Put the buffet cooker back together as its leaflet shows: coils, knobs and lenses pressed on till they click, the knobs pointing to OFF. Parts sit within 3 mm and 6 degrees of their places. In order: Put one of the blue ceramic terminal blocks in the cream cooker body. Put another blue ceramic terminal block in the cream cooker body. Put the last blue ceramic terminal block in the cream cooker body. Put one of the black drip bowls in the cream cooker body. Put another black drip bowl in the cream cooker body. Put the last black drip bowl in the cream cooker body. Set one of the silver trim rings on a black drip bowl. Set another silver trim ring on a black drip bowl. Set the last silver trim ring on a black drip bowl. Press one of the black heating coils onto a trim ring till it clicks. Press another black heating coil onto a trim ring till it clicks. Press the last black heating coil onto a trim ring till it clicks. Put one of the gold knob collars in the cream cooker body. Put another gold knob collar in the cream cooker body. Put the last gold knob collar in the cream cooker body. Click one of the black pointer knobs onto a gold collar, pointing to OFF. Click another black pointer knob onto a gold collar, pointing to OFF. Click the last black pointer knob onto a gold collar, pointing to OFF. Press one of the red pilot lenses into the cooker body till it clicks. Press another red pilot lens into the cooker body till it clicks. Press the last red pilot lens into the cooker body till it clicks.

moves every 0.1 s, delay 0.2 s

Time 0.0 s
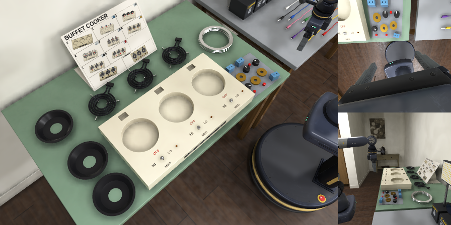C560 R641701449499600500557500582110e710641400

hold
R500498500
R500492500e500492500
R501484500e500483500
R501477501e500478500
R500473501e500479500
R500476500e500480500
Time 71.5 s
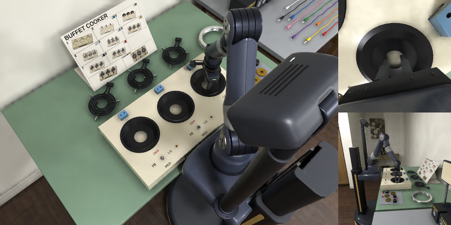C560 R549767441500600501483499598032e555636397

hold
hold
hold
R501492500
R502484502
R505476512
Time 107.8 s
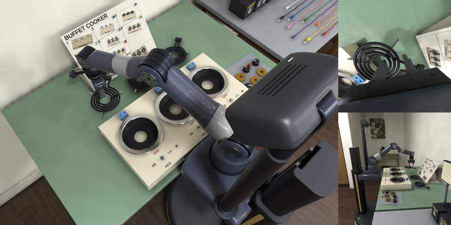C560 R426751419499600501452499588046e494660381

R539492450499477499500
R539493451499478499500
R537495453499479499500
R533499458499481500500
R527503467499486500500
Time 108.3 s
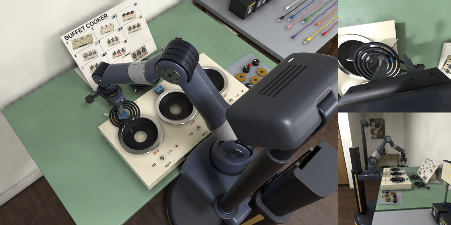C560 R447746392500600500420499560046e509637365

R519506477500492499500
R510508488
R505508495499499499500
R501504499
R501501500500500500500
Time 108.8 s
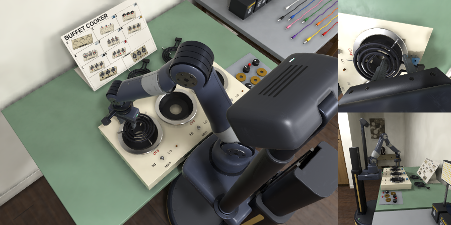C560 R459748377500600501409500541046e516631358

hold
hold
R501499500
hold
hold
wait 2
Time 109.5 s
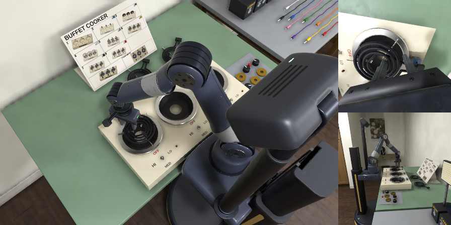C560 R459750376500600500408500540046e515631358

R501500500
R502502499500499500500
R502503499
R502504499
R501504500
R501504500
R501504500
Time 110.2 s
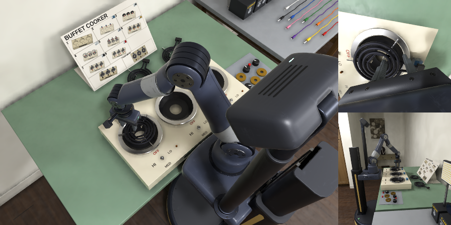C560 R459752376500600500408500539046e514632358

R502505500
R501505500
R501504500
hold
hold
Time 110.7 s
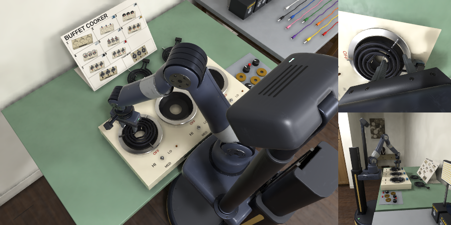C560 R459755376500600500408500539046e513633359

R501502500500500500514
R501501500500500500510
hold
hold
hold
R501493501
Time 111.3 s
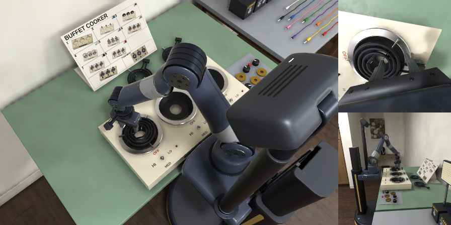C560 R459755376500600500408500539056e512633359

R501487502
R501481509500501500500
R502479519500504500500
R502484537500509500500
R502494553500515500503
R503502563500519500500
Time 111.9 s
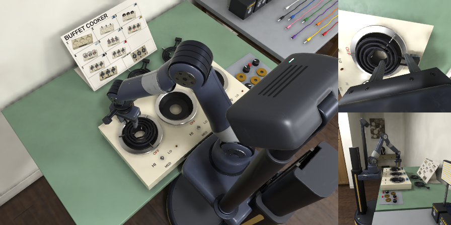C560 R459748380500600500409500542056e517631359

R503506565500520500500
R503508567500520500500
R503510566501520500500
R503510566501520500500
R503510566501520500500
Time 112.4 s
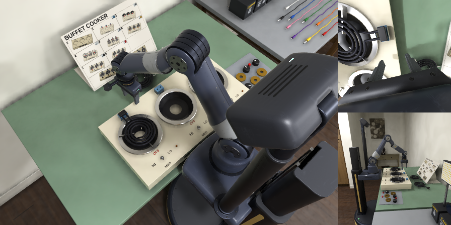C560 R460748413500600499428500569059e514637375

R503511565501520500500
R503512565500520500500
R502515564500520500500
R502519559501519500500
R502524545501514500500
